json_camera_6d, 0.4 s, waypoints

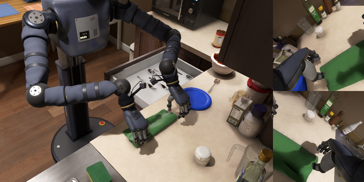R 7 184 1004, -7 77 64, 66 52 -55, 46, tips 15 16 124, 21 77 125, 4 77 125, -13 78 122, -27 79 110. L 181 101 1125, -7 77 63, -66 -51 55, 46, tips 15 -16 125, 21 -77 126, 4 -77 125, -12 -78 121, -28 -80 109. Base. Camera 1741, 7 -77 -63
{"right": {"position": [0.007, 0.184, 1.004], "rotation": [0.750, -0.379, 0.542, 0.657, 0.518, -0.547], "gripper": 0.046, "thumb": [0.015, 0.016, 0.124], "index": [0.021, 0.077, 0.125], "middle": [0.004, 0.077, 0.125], "ring": [-0.013, 0.078, 0.122], "little": [-0.027, 0.079, 0.110]}, "left": {"position": [0.181, 0.101, 1.125], "rotation": [-0.745, 0.377, -0.551, -0.663, -0.511, 0.547], "gripper": 0.046, "thumb": [0.015, -0.016, 0.125], "index": [0.021, -0.077, 0.126], "middle": [0.004, -0.077, 0.125], "ring": [-0.012, -0.078, 0.121], "little": [-0.028, -0.080, 0.109]}, "base": [0.000, 0.000, 0.000]}

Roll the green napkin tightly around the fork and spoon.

{"right": {"position": [0.004, 0.187, 1.009], "rotation": [0.751, -0.378, 0.541, 0.657, 0.513, -0.553], "gripper": 0.048, "thumb": [0.015, 0.015, 0.124], "index": [0.021, 0.078, 0.125], "middle": [0.004, 0.079, 0.125], "ring": [-0.013, 0.080, 0.122], "little": [-0.027, 0.081, 0.110]}, "left": {"position": [0.177, 0.104, 1.130], "rotation": [-0.744, 0.379, -0.551, -0.665, -0.505, 0.550], "gripper": 0.048, "thumb": [0.015, -0.015, 0.124], "index": [0.021, -0.079, 0.126], "middle": [0.004, -0.079, 0.125], "ring": [-0.012, -0.079, 0.121], "little": [-0.028, -0.081, 0.109]}, "base": [0.000, 0.000, 0.000]}
